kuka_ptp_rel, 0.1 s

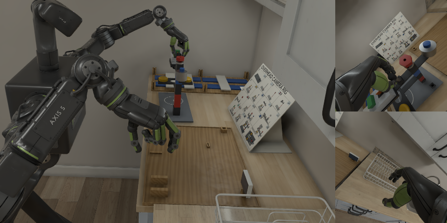R joints 118 87 -67 122 87 -96 38, 367 -382 1253, 17 -2 -99, 98 -10 17, 59, tips 15 10 124, 24 84 125, 6 84 125, -10 41 66, -21 39 60. L joints 119 79 -93 73 101 -79 -17, 475 532 1179, 2 -3 -100, -98 22 -3, 14, tips 15 -31 124, 24 -59 125, 6 -60 125, -10 -43 56, -22 -42 51. Torso joints 450. Base. Camera 361 -1005 1667, 4 89 -46, 100 -2 5

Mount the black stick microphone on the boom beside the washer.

R: GRIP(59.7)
L: GRIP(16.4)
L: SET_thumb({thumb_x -0.5, thumb_y 3.8, thumb_z 0.6})
L: SET_index({index_x -0.2, index_y -3.6, index_z 0.5})
L: SET_middle({middle_x 0.0, middle_y -2.7, middle_z 0.7})
